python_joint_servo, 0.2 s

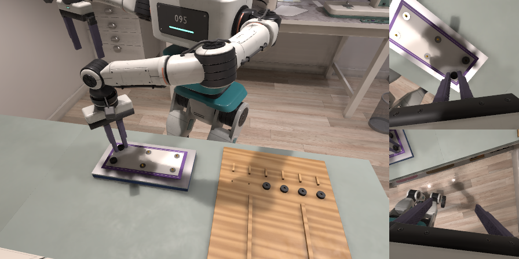R joints 118 79 -88 128 -66 110 -127, 299 -329 230, 0 0 -100, 0 -100 0, 128. L joints 94 6 -102 77 -84 80 139, 478 -16 47, 0 0 -100, 93 -36 0, 21. Torso joints 318. Base. Camera 766 479 587, -61 -42 -67, -57 82 0
right.servo_j([2.064, 1.387, -1.530, 2.239, -1.157, 1.916, -2.213])
right.gripper.move(0.128)
left.servo_j([1.632, 0.108, -1.778, 1.351, -1.465, 1.390, 2.432])
left.gripper.move(0.021)
torso.move(0.318)
base.move(0.000, 0.000, 0.000)

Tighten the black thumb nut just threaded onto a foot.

left.servo_j([1.621, 0.110, -1.762, 1.351, -1.480, 1.402, 1.962])
left.gripper.move(0.000)
